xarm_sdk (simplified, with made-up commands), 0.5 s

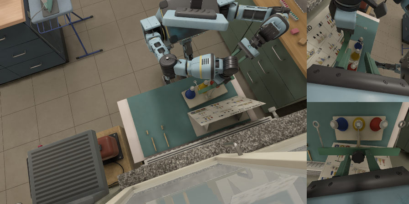R 542 -1 1055, 1 -2 -100, -29 96 -2, 42. L 471 105 1129, 13 -75 -65, -99 -17 0, 38. Base. Camera 826 -434 2037, -30 3 -95, 33 94 -7
right.set_servo_cartesian([541.9, -1.0, 1055.3, -178.6, -0.1, -163.0])
right.set_gripper_position(324)
left.set_servo_cartesian([470.6, 104.9, 1129.1, 179.7, -49.8, -80.0])
left.set_gripper_position(293)
base.move(0.0, 0.0, 0.0)

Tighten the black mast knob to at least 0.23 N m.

right.set_servo_cartesian([541.1, -0.7, 1055.3, -178.7, -0.6, -151.5])
right.set_gripper_position(15)
left.set_servo_cartesian([470.5, 105.1, 1129.2, 179.7, -49.8, -80.0])
base.move(0.1, 0.1, 0.0)
